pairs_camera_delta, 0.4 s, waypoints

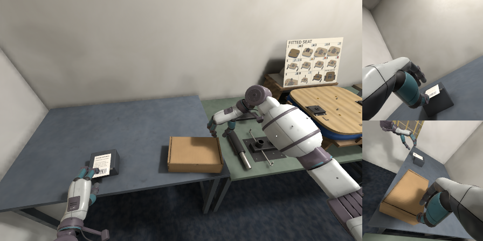R 191 67 775, 0 72 70, -99 -8 8, 25, tips 22 35 153, 29 81 155, 6 81 155. L -351 240 635, -15 -5 99, 17 98 7, 35, tips 21 -30 153, 34 -86 155, 9 -85 155. Base. Head 5 44. Camera 740, 0 -72 -69

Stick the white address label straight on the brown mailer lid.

R: position x=+0 y=+0 z=+0 grip=+1 thumb thumb_x=+0 thumb_y=+0 thumb_z=+0 index index_x=+0 index_y=+0 index_z=+0 middle middle_x=+0 middle_y=+0 middle_z=+0 | L: position x=-4 y=+2 z=+0 rotation rx=+0.4 ry=-1.5 rz=+0.3 thumb thumb_x=+0 thumb_y=+1 thumb_z=+0 index index_x=+0 index_y=+0 index_z=+0 middle middle_x=+0 middle_y=+0 middle_z=+0 | base forward=+0 left=+0 turn_left=+0.0
